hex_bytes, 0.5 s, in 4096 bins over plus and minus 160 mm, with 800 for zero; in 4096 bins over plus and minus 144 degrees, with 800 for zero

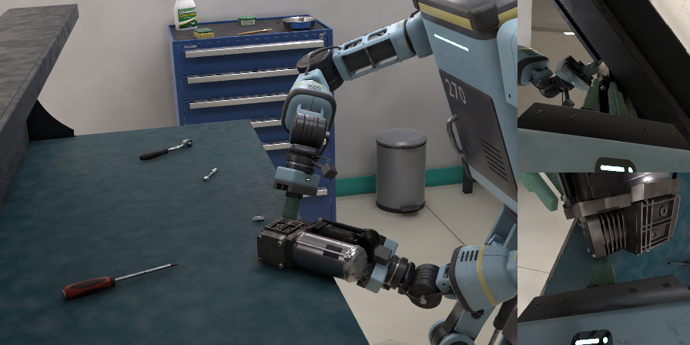R 27 659 1464, -26 91 -33, -52 -42 -74, 0. L 125 691 1426, -89 -37 28, -43 41 -80, 19. Base. Camera 697, -2 34 94, 100 5 0

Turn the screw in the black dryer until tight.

800800800800800800FFF7F97E48047FF8016AAFFF800800800
